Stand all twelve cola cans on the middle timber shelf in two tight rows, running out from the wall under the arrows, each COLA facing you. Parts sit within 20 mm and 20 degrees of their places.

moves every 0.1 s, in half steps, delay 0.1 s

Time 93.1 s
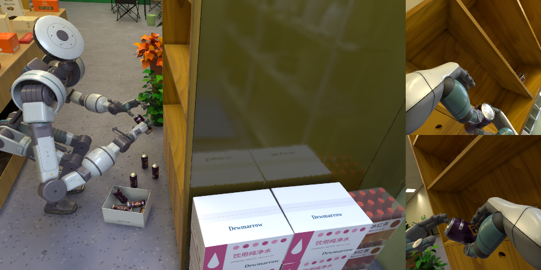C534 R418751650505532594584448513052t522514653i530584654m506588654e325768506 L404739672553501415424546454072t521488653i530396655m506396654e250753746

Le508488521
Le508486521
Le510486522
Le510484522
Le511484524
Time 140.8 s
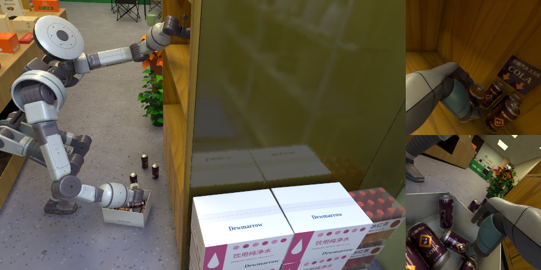C534 R406874600497596527476473593062t522517653i530599655m506600654e341766511 L518617660576556467460500408050t521478653i530408655m505407654e403654724

R490544494 L553506490501500506500
R490552494498496501500 L558508488e515482457
R490556498 L556506487
R496550500 L548506489500500500500
R497542504 L538506491
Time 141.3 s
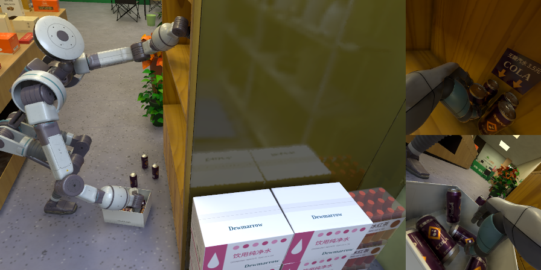C534 R403887599496596527474473593062t522517653i530599655m506599654e343771520 L532620657572560466459498409050t521478653i530407655m505407654e407650712

R499530503 L524506495
R499520503 L514508498
R500510500 L504506500
Rt501498501 L502506499
hold
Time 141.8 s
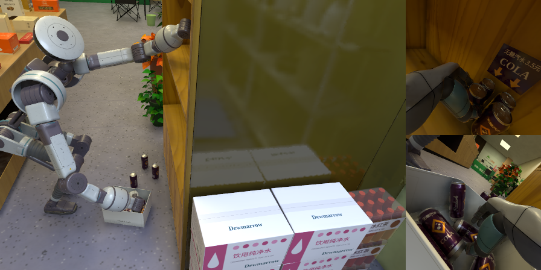C534 R403892600496596526474474593060t520519653i530599655m506599654e344772524 L537622656572560466459498409050t521478653i530408655m505407654e408650709

Rt502497501 Lt503468492m500510498
hold
Rt503497500
hold
R499506503
R498508505
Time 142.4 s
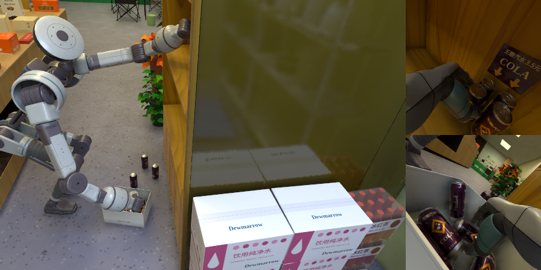C534 R403892600496597526474474593062t520517653i530599655m506599654e344772524 L536622656572560466459498409050t522478653i530407655m505407654e408651709

R496512506t503497500
R496512506t504498500
R496512506t504499500
R498510505
R498512505t502502500
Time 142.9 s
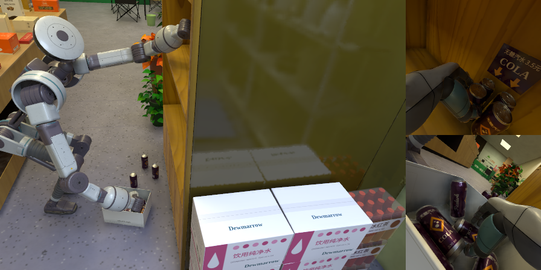C534 R403895601496596526474474593065t522514653i530599655m506599654e344773527 L536622656572560466459498409050t522478653i530407655m505407654e408651709

R496512506
R496512506t501502500
R498510505t501503500
R498510505
R499512507
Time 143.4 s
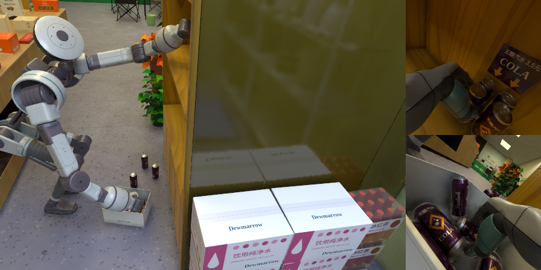C534 R403897602496596526474474593064t523515653i530600655m506599654e345774530 L536622656572560466459498409050t522478653i530407655m505407654e408651709

R497514508t500503500m499500500
hold
Ri500498500 Lt501468492
Rm499500501
hold
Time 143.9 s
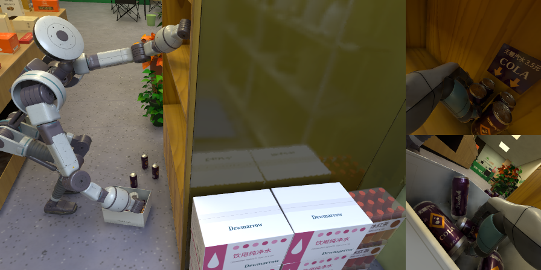C534 R402898603496596528474472592062t521517653i530600655m506599654e345775532 L536622656572560466459498409050t522478653i530407655m505407654e408651709

Ri499498500 L501500502
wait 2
Rm499501499
Ri500498499
hold
Rt501501501
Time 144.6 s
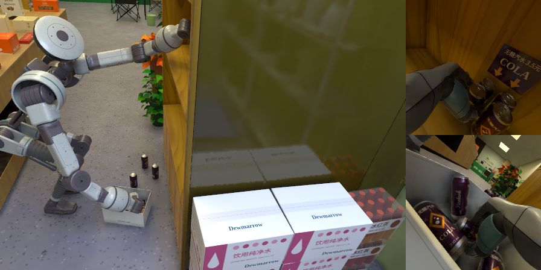C534 R402898603496596528474472592061t521517653i529600654m506599655e345775532 L536622656572560466459498409050t521478653i530407655m505407655e408651709

Ri501497500
Ri501498501 Lt502470493i500518496
R499508507t500504500i500500501m500501500 Lt501485498i500509499m500505499
R499512507t500507499m500501500 Lt501500500i500500501m500501500
R499514507t500510499m500499500 Lt500501500i500499500m500499500
Rt501502500i500498500
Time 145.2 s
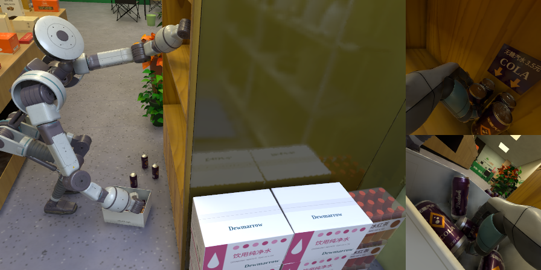C534 R402899603496596529474471592058t521522653i530601655m506599654e345775533 L536621656572560466459498409053t521480653i530406655m505406655e408651709

Rt501509498i500491499m500495499 Lt500499500i500499500m500499500
Rt502518496i500484498m500492499 Lt500500499i500498500m500498500
R498510505t503525494i500480497m500490498 Lt500504500i500495500m500495500
Lt500505500i500495500m500495500
Rt503525494i500479497m499487498 Lt501504500i500497500
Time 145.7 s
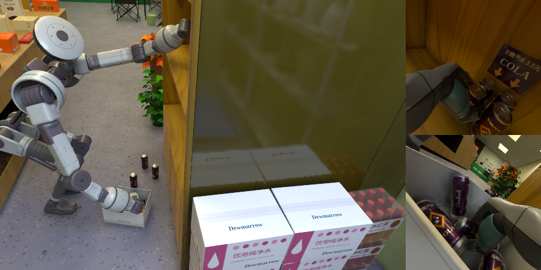C534 R402899603496595530474470592048t521529652i530598655m507597654e345775533 L536621656572560466459498409060t521483653i530402655m505402655e408651709

Lt501501500
Lt501499500m501500500
Rt503526493m500489497
L503502501
Lt500499500
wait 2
R498500501497500499500 L493494503
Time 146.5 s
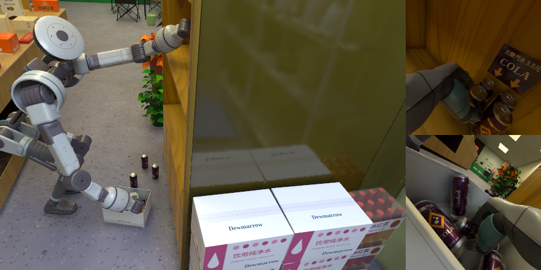C534 R402899603496596529474471592048t521528653i530597655m507596654e345775533 L536621656572560466459498409063t522484653i530401655m506400655e408651709

R497490499500500500500 L482486509
R496478500 L465476514
R496466500 L447472518497502499500
R491456500 L427472519493506499500e478508561
R488450499 L410480516488508499500e475516569
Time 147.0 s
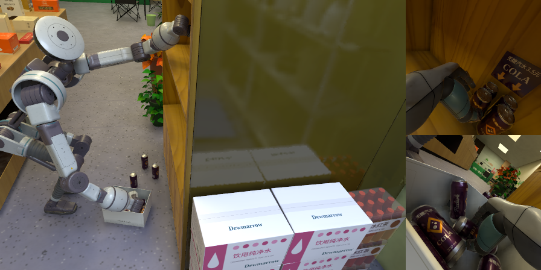C534 R401895604496595529474471592048t522528653i530596655m506595654e343774529 L528617659573559465458497409063t522484653i530401655m506400655e406651714

R488444497 L393488508483512501500e470530576
R488440497 L381496501478518501500e468544577
R486440498 L371510494474522501500e464558579
R486440498 L366520488470524503500e463568573
R486442498 L364526484469524504500e464570564
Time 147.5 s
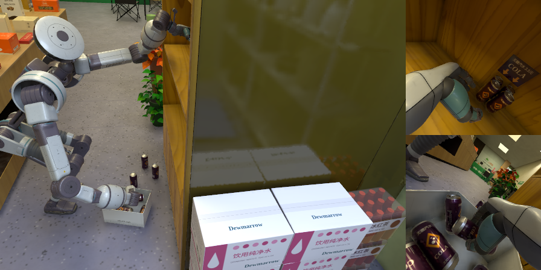C534 R398880603496596529474471592048t522528653i530596655m506595654e338770514 L499615659567550446447483417063t522484653i530401655m506400655e398659733

R486442498 L364526483469526506500e463568557
R487442500 L364526483471526509500e462564551
R488442497 L364528484472526511500e460556547
R488442499 L365532486476526514500e462556542
R486444498 L368540487476526516500e462560538
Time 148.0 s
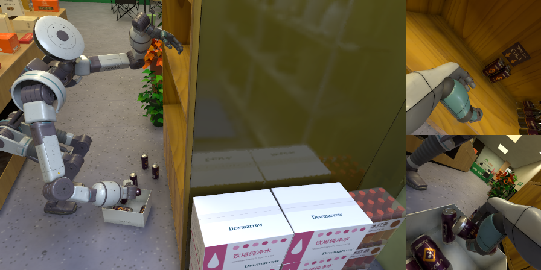C534 R394864603496596529474471592048t522528653i530596655m506595654e335762501 L460622654550535421433459439063t522484653i530401655m506400655e387679750

R487442500 L372548487477524517500e461562534
R487444500 L379560486479524521500e457566531
R488448499499498498500 L389576486480524523500e452574529
R490454498495498498500 L402590484481524525500
R494462496490498498500t501527492 L419606483483524526500
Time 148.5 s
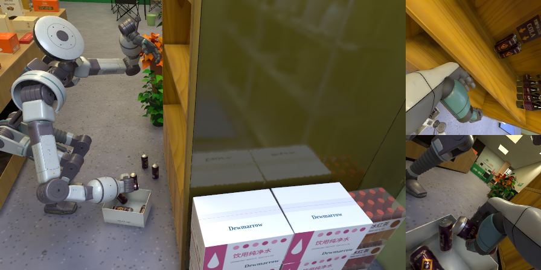C534 R391852602497596528473472592048t522528653i530596655m506595654e334757494 L433636650531526409431440459063t522484653i530401655m506400655e378693757

R497468495487498495500 L433616481486522527500
R499476494483498492500 L450628477488520526500
R502480490482498491500 L463634473488518526500
R503484488481498492500 L477636469490514525500
R506484484481496492500 L486636465492512521500
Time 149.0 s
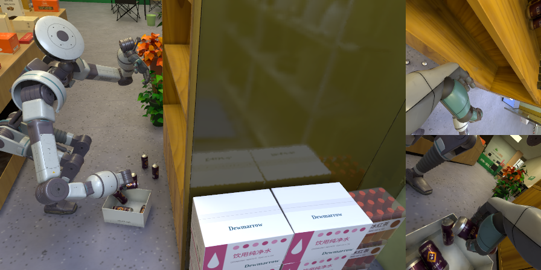C534 R390846600502599514471487595048t521528653i530596655m506595654e337751488 L418667644511519402441422478063t522484653i530401655m506400655e362717761

R503484479478496491500 L493634457496510520500
R505482473478496491500 L499634452498510519500
R506478471480496490500 L506630446500508518500
R506478466480496490500 L508630443501506517500
R507476463479498488500 L513626439503502516500
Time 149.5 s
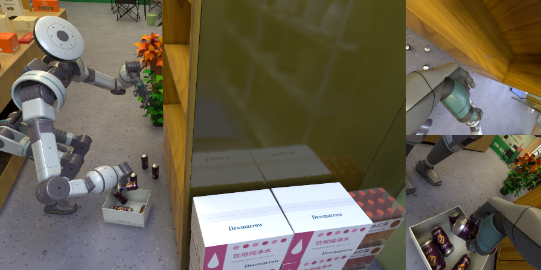C534 R392841592512599494467510594048t521528653i530596655m506595654e340746484 L417704631499517401455412486063t522484653i530401655m506400655e349739754

R508474461479498488500 L515622433504500514500
R508470461479498488500 L518620430506500513500
R509468458477498489500 L517620428510498513500
R510464460478498491500 L517618428513496514500
R507464459478500491500 L514618427516496515500
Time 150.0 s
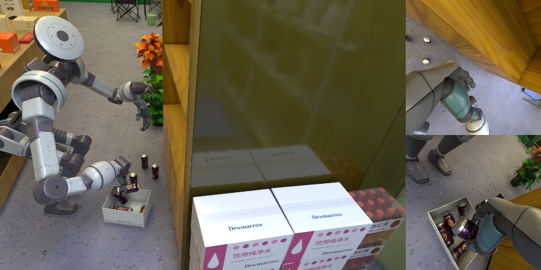C534 R395834581522594475468531590048t521528653i530596655m506595654e341741480 L421735613496522402466408481063t522484653i530401655m506400655e350752740

R507462459479500488500e506476484 L511618429518494514500
R506464462479500488500e507478486 L506618429518492516500
R506466462479500488500e503482488 L499618432522490518500
R503470463479500488500e499486489 L493620435525490519500
R501472464480500485500e495486489 L486620438527488520500
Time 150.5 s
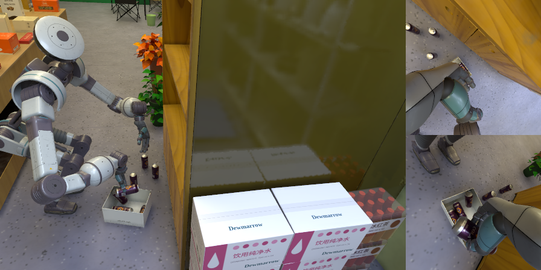C534 R397825570531586459472550582048t521528653i530596655m506595654e341735476 L422766595497537407481409464063t522484653i530401655m506400655e354761722

R501476464482500484500e493488490 L480622443527488525500
R499482465482500484500e491490491 L473618448527488525500
R499488465482498486500e491492491 L472612454527486525500
R498490472485498487500e492494493 L473594462525488521500
R498494477489498490500 L477576471519490517500
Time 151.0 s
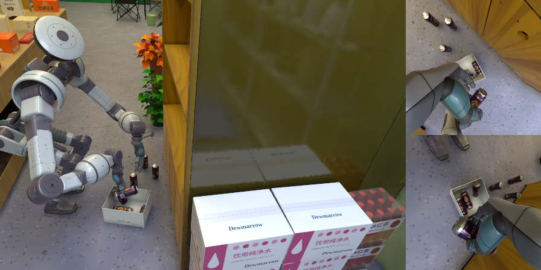C534 R398821561541575447479564574048t521528652i530596655m506595654e339733474 L417794584497555416503416445063t522484653i530401655m506400655e356766708

R499494485494500492500 L483554482515492513500
R499496489495500494500 L486538489511494508500
L494518492
R499498498
hold
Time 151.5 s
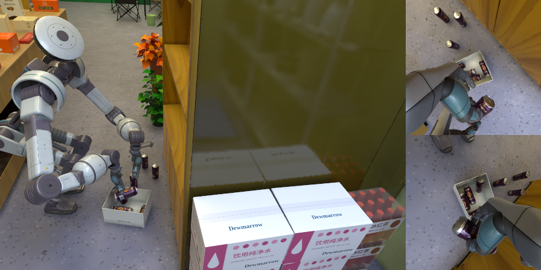C534 R397820558545570444482568571048t521528652i530596655m506595654e338732473 L414805580496562422512422438063t522484653i530401655m506400655e356769698

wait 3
L498498501
hold
Rt503527493i499481496m500490498
hold
hold
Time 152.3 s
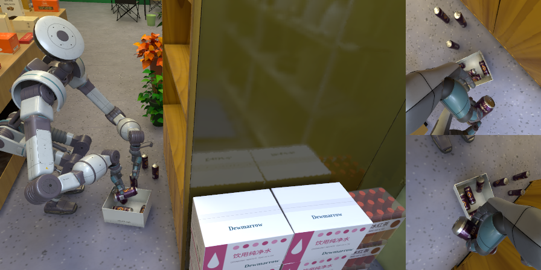C534 R397820558545570444482568571048t521528653i530596655m506595654e338732473 L413805580496562422512423438063t522484653i530401655m506400655e356769698

L503506492502500504500t500503500i500497500m500497500
R500500500499500498500 L505514482504502505500t500505500i500495500m500495500
R500500500 L505526464505504506500
L505536454508504507500
L503542445508502507500e520496440
